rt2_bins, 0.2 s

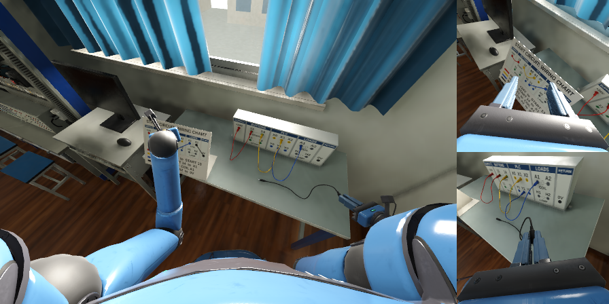R 330 -506 199, 81 22 -54, 26 -97 0, 10. L 574 225 382, 77 28 -57, 34 -94 0, 60. Base. Camera 105 -4 847, 61 -3 -79, -5 -100 0

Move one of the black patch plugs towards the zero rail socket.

0 136 121 95 125 141 145 255 128 128 128 128 128 128 93 128 128 128
